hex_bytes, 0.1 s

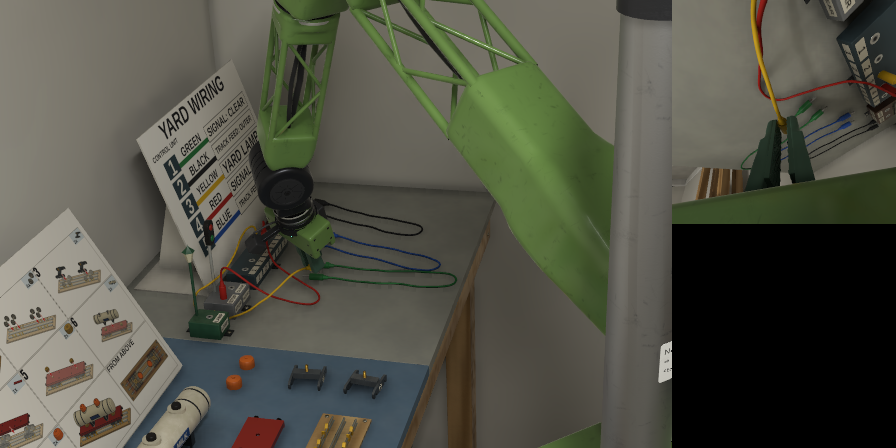R -94 886 1662, 14 91 40, -68 -20 70, 10. Base. Camera 945, -3 44 90, 100 7 0

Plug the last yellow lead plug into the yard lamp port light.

8A784675778E91B92AFFF800800800
